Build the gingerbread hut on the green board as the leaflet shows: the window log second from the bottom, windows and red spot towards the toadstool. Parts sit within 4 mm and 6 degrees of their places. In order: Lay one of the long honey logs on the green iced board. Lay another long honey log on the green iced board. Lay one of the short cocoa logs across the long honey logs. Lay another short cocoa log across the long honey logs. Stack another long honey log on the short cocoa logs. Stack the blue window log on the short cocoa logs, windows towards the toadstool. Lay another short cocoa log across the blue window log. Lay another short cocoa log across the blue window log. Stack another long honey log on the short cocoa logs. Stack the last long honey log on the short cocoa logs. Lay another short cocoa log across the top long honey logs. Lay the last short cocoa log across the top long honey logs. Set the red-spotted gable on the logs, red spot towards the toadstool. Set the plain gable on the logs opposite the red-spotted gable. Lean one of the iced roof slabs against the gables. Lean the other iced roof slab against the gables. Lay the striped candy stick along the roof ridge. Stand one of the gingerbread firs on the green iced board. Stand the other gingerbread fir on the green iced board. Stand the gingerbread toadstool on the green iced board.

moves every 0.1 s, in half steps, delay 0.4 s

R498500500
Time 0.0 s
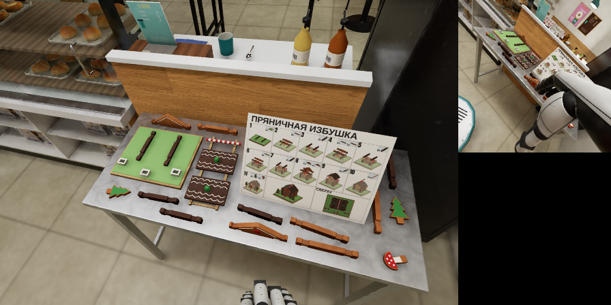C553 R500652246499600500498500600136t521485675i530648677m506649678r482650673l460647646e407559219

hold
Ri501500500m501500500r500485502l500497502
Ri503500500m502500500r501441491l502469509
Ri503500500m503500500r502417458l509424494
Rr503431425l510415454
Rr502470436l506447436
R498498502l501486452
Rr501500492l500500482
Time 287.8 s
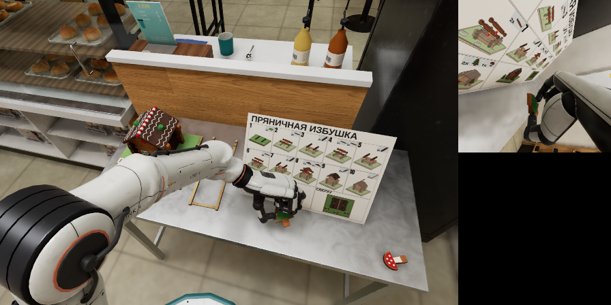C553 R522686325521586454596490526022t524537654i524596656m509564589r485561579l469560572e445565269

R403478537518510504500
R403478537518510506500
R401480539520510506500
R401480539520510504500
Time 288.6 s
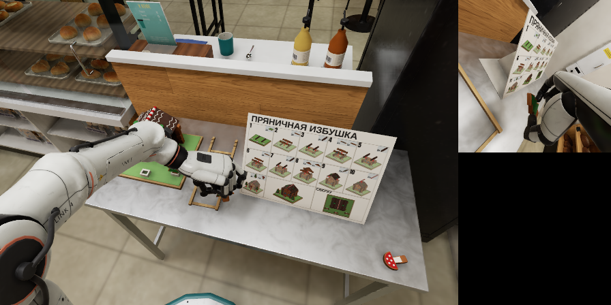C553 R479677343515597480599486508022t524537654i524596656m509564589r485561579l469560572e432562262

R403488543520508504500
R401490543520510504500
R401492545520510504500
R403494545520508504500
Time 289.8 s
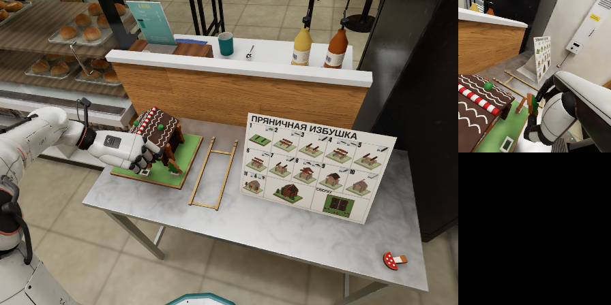C553 R414671374513597522598491482022t524537654i524596656m509564589r485561579l469560572e412569276

R409524553518504504500t499508497
R419532549512502504500
R444548535508502502500
R472562516
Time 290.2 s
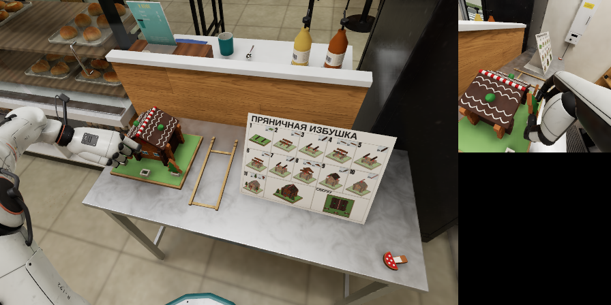C553 R394673386515593534596495474022t524537654i524596656m509564589r485561579l469560572e401579285

R494558506
R502544502
R504532498
R502522498
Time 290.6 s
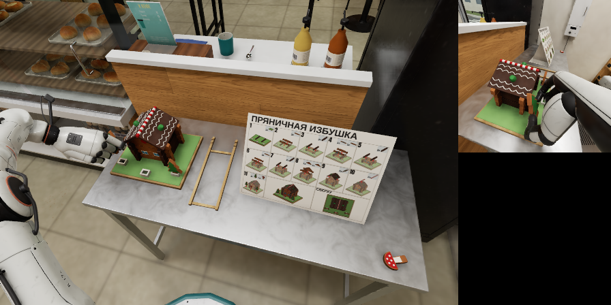C553 R377681397516590541595497470022t523537654i524596656m509564589r485561579l469560572e390594295

R502510498
Rt501505498i501495498
Rt501503499i501497499
Rm500500501r500500501l500499501
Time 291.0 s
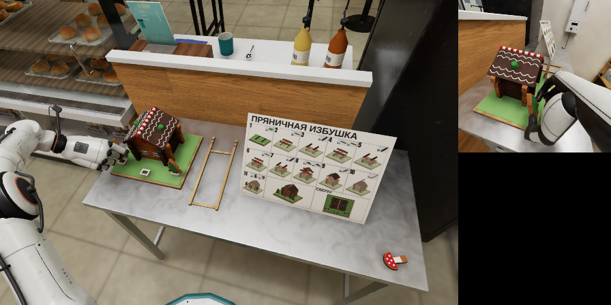C553 R376692398515589542595498470022t523537654i524596656m509564589r485561579l469560572e388598297

R502498498t500503499m500500502
Rl501499501
R504498498
R506498496
hold
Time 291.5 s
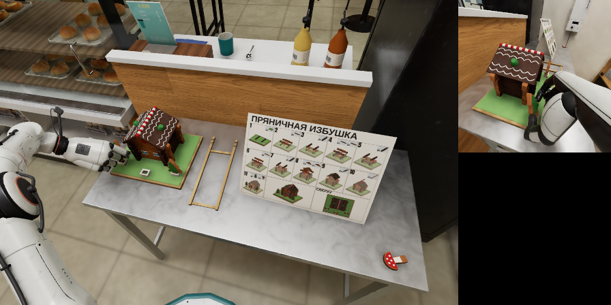C553 R376693398515589543596498471022t523536654i524596656m509564589r486560580l468559573e388599297

hold
hold
R500502498502500500500
R500508498504500500500
R502508498504500500500
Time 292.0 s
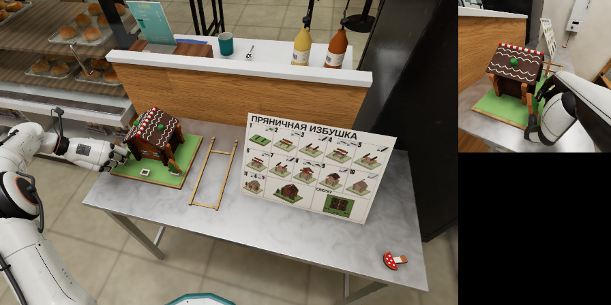C553 R376694397515589543596498471022t523536654i524596656m509564591r486560581l469558573e388598297

R502504500
R502500502502500500500
R504500502506500498500
R502504496514500496500
R498506488524500494500
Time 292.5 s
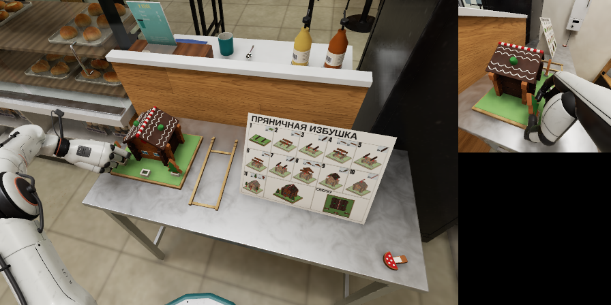C553 R376695397515588544596499471022t523536654i524596656m509564591r486560581l469558573e388599297

R498508484528498494500
R498510484530500494500
R500512486526500494500
R500512490518500494500i500497499r500500501
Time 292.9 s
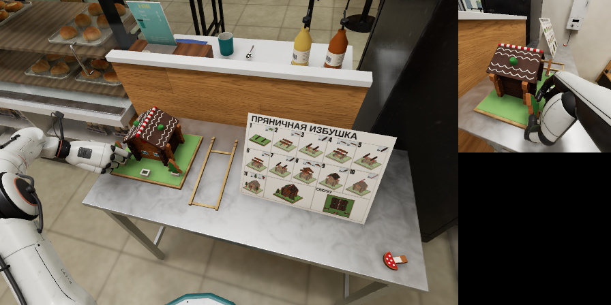C553 R376696398516586549595499470022t523536654i524596656m509564591r486560581l469558573e387598296

R500506494510500496500l501500501
Rm500499501
Rt501504499i501496499m500499500r500500499
Rt501505499i501495499m500500499l500501499
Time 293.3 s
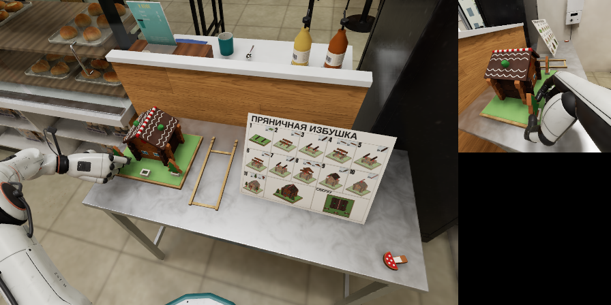C553 R376698396520573566596500471022t523536654i524596656m509564591r486560581l469558573e384597293

Rt500504499i500496499
Rt500501500i500499500m500501500r500501500l501500500
Rt500499500i500501500m500500501r500500501l500499501
Rt500498500i500502500
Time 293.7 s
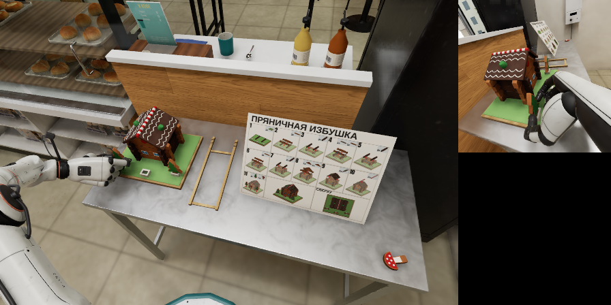C553 R375698396521569569596500471022t523536654i524597656m509563591r486560581l469558574e383598293

Rt499498500i499502500
Rt499497500i499503500m500499502r500500501l501500501
Rm500499507r500497504l501500502
Rm500498510r500496505l502497505
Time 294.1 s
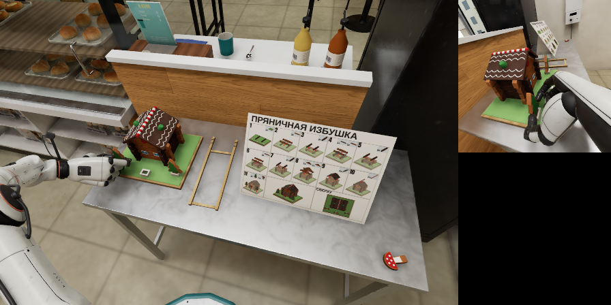C553 R375698396521569569596500471023t524536654i524597656m509564591r486561581l469559574e383598293

Rm500500509r500496505l501497505
Rt501500501m500500506r500498504l500499503
Rm500500504r500500503l500500502
Rr500500503l501500502
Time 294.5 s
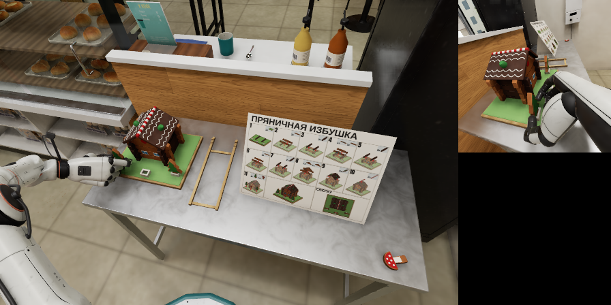C553 R375699396521569569596500471027t523533654i523600656m509563594r486559583l469558575e383598293

Rl501499503
R502496494r500501502
R498492478r500501502l500500502
R495484462t500505500i500497500r500501503l500501502
